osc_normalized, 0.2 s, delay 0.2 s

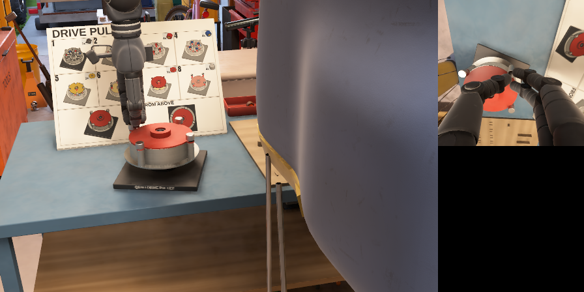R 648 273 118, 0 0 -100, 100 -7 0, 0, tips 0 -10 176, 15 12 178, -15 8 177. Camera -428 410 534, 87 -26 -42, -30 -95 -2

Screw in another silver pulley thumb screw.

[-0.024, 0.012, 0.002, -0.009, -0.002, -0.628, 1.00, 0.000, 0.006, -0.003, 0.000, -0.007, -0.001, 0.000, -0.006, 0.000]
